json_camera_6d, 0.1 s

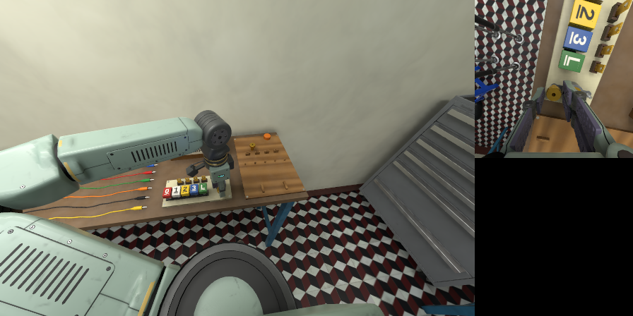R -59 102 542, 0 68 73, -36 -68 64, 32. Base. Head -7 47. Camera 516, 0 -68 -73
{"arm": {"position": [-0.059, 0.102, 0.542], "rotation": [-0.932, 0.261, -0.250, -0.361, -0.681, 0.637], "gripper": 0.032}, "base": [0.000, 0.000, 0.000], "head": [-0.119, 0.819]}

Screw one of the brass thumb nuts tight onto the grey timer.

{"arm": {"position": [-0.059, 0.103, 0.542], "rotation": [-0.933, 0.260, -0.248, -0.360, -0.682, 0.637], "gripper": 0.017}, "base": [0.000, 0.000, 0.000], "head": [-0.119, 0.817]}
